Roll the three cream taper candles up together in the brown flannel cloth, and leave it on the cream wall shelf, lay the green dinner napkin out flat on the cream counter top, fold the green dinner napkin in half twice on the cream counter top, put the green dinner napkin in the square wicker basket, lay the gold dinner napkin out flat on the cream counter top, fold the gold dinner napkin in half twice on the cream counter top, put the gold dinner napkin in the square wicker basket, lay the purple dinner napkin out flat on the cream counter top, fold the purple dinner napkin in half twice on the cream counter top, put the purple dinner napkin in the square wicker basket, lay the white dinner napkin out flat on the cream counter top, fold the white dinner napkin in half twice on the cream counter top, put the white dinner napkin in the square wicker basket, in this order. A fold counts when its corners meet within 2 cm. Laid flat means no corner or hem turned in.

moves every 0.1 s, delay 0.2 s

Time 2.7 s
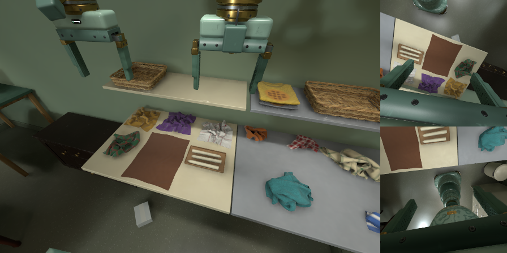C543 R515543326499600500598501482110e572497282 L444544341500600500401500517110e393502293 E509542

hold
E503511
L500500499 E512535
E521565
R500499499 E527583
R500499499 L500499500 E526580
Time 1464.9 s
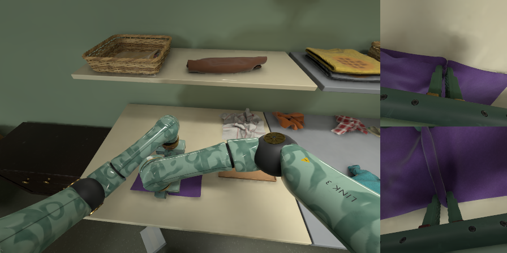C546 R475648308502598518599500488010e542571296 L477649338500600501599500489008e428604286 E506546

R501504500499500500495
R501504500499500500495
R500504500
hold
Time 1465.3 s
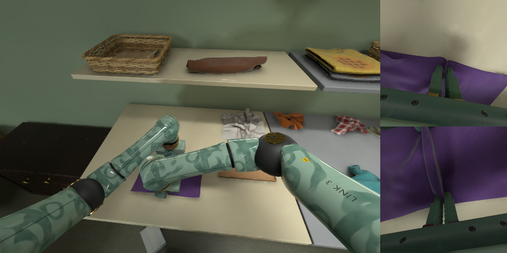C546 R475648309502598517599500488005e542571296 L477649338500600501599500489008e428604286 E506546

hold
R500504500500500500490
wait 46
L499503500499500500505
hold
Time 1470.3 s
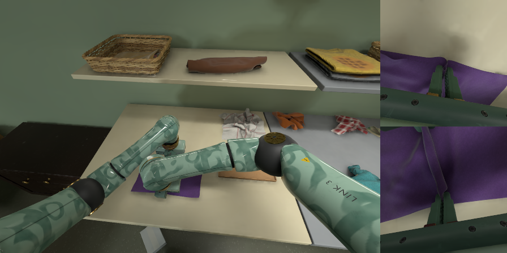C546 R475648309502598517599500488003e542571296 L477649338500600501599500489008e428604286 E506546

L499502500500500500507
hold
hold
hold
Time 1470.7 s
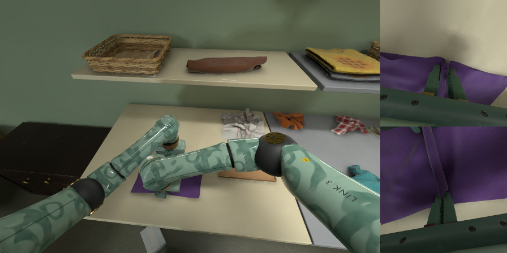C546 R475648309502598517599500488003e542571296 L477649338500600501599500489017e428604286 E506546

L499502500500500500492
hold
hold
hold
L500502500499500500495
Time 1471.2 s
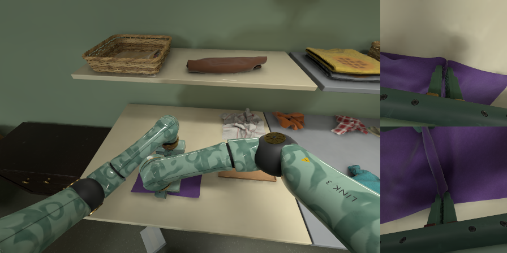C546 R475648309502598517599500488003e542571296 L477649338500600501599500489009e428604286 E506546

hold
L499502500500500500500
hold
hold
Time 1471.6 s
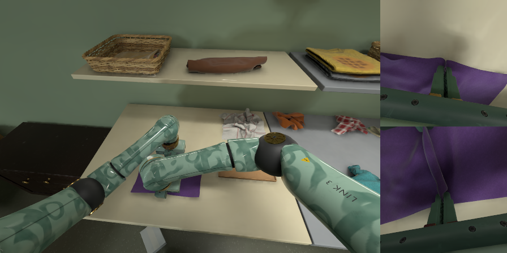C546 R475648309502598517599500488003e542571296 L477649338500600500599500489003e428604286 E506546

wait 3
R500501500 L499499500
R500496500 L499494500
R500489500 L500487500
R500482499 L500482499
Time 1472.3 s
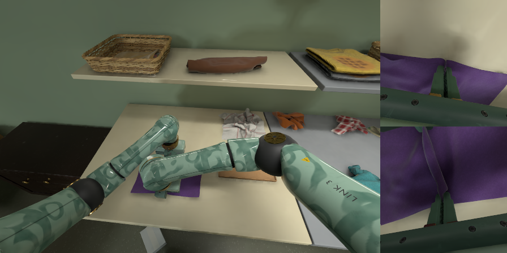C546 R475648308502598517599500488003e542571295 L477649338500600500599500488003e428604286 E506546

R500479499500499500500 L500480499
R501478500 L499479499500499500500
R501477500500499499500 L499477499500498500500
R501476499500497498500 L499475499499497499500
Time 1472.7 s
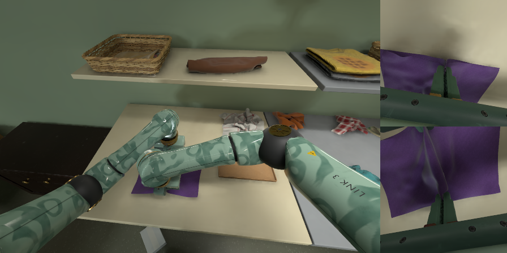C546 R475641308502598517599500489003e543567297 L477641338500600501599500489003e427602288 E506546

R501474499500496498500 L498473499499497499500e486482515
R501473499500496498500 L497473499500496498500e480476518
R501473499499495498500 L496472499499495498500e479474517
R502472499499494498500 L494471499499494498500
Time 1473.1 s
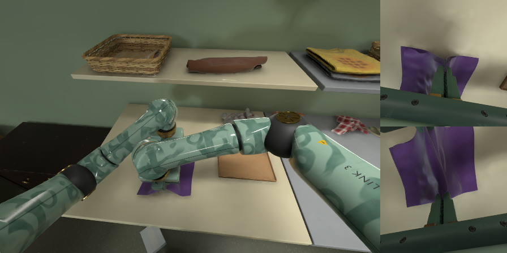C546 R476630308503598518600499494003e544560299 L476630337501600501600499493003e423597293 E506546

R504471500500490498500 L492471499499490498500
R505471500500486498500 L490470498500486497500
R506474501500484497500 L488473499500483497500
R506478503500483497500e509492502 L487478500499482498500
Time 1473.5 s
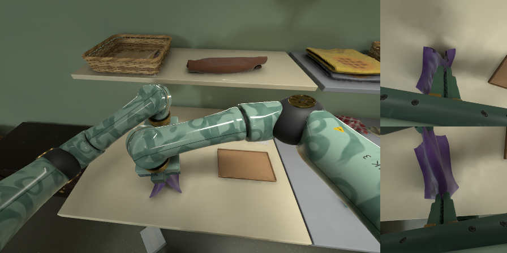C546 R477617308503598518600496507003e545551301 L473618337504600501600496506003e415587299 E506546

R506485504501483497500 L487485501500482497500
R506491506502484497500 L489490501501484497500
R505493507502484497500 L489493501501484497500
R505494508502484497500 L490494502502484497500
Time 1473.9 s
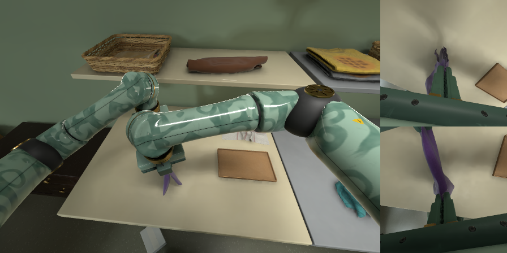C546 R479609309502598519595492531003e549547301 L467610337508600503595491531003e406579300 E506546

R506495509502485497500 L490495502502485497500e490500493
R505496510502485497500 L491496502501485497500e491501493
R505497511502485497500 L491496501501485498500
R505498512502485497500 L492497501502485498500
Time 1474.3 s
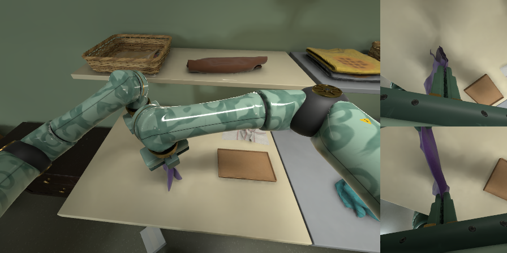C546 R482607313501597523584487552003e552547302 L463608338511599508584486552003e401578298 E506546

R504498512501485497500 L493498502502485497500
R504499512502485497500 L494499501502485497500
R504499513503486498500e506510499 L494499501502486498500
R503499514503487498500 L495499502503487498500
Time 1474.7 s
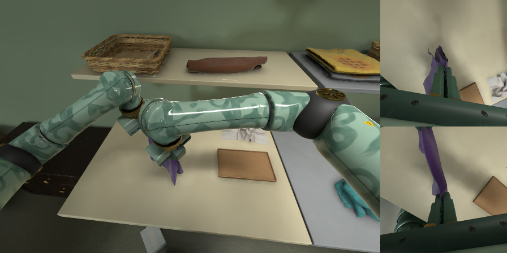C546 R484606319500597525570482569003e555549302 L460607339513598513570482569003e397578296 E506546

R503500515503487498500 L496499503503487498500
R503500516504487499500 L495500504503487499500
R503500516504487499500 L496500505503487499500
R503500517504487499500 L497500505504487498500e499505497
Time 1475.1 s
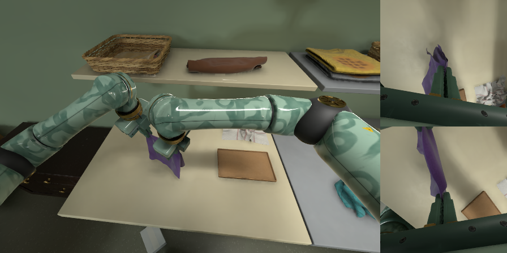C546 R485606325498596529554477581003e557552301 L458606340512597520554477581003e394578294 E506546

R502499518504487498500 L497500505504487498500e500505497
R502500518503488498500 L497500506503488499500e500503498
R503500518503488499500 L497500507503488499500
R503500518504488499500 L498501506503488499500
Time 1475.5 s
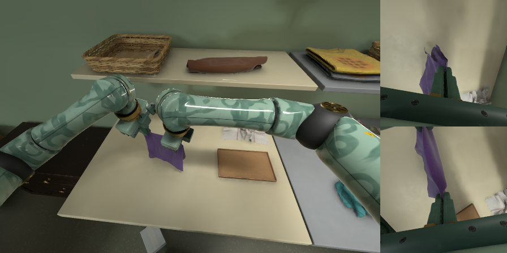C546 R486606333494594533536471589003e560556301 L456607343510596527537471589003e393579293 E506546

R502501518504489499500 L499500507503489499500
R502501518503490499500 L499500508503490498500
R502501520503492499500 L500501511504492499500
R502502522504494499500 L501502514504494499500
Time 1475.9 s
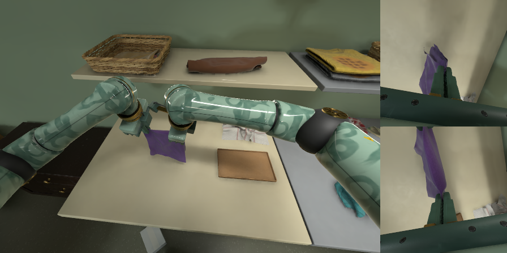C546 R488606341490593536520467592003e562558300 L456607346507594532521467592003e394579293 E506546

R502502519504495500500 L502502514504495500500
R502502515504496500500 L501502512503496500500
R501501508 L501501507
L500500502501499500500
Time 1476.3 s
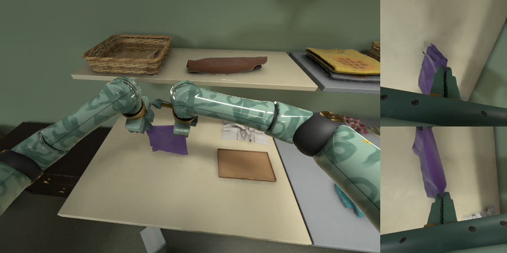C546 R489607350488591539512462592003e562560299 L456608352504592538512462592003e397581294 E506546

hold
R500499499
hold
hold
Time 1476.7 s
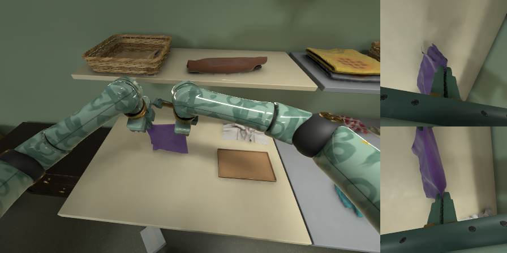C546 R489608351487591540511461591003e561561299 L456608353504592539511461591003e398581294 E506546

hold
hold
hold
hold
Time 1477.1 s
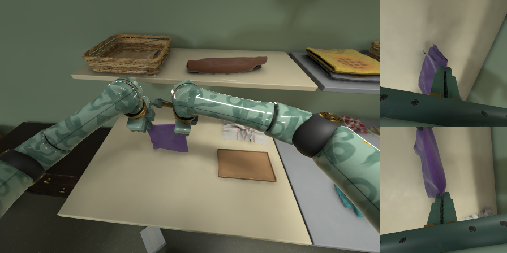C546 R489608351487591540511461591003e561561299 L456608353504592539511461591003e398581294 E506546

hold
hold
hold
hold
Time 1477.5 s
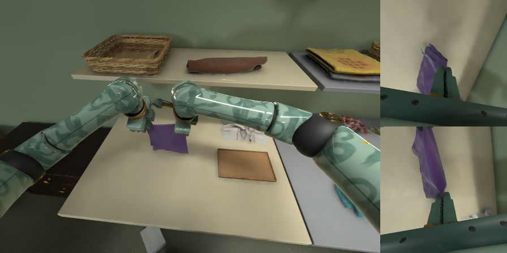C546 R489608351487591540511461591003e561561299 L456608353504592539511461591003e398581294 E506546

hold
hold
hold
hold
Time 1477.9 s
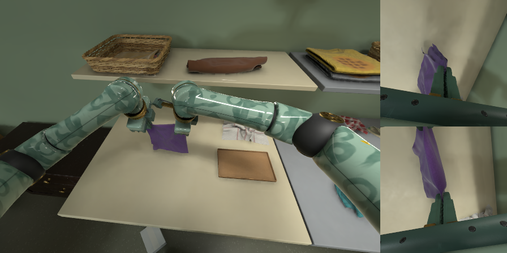C546 R489608351487591540511461591003e561561299 L456608353504592539511461591003e398581294 E506546

hold
hold
hold
hold
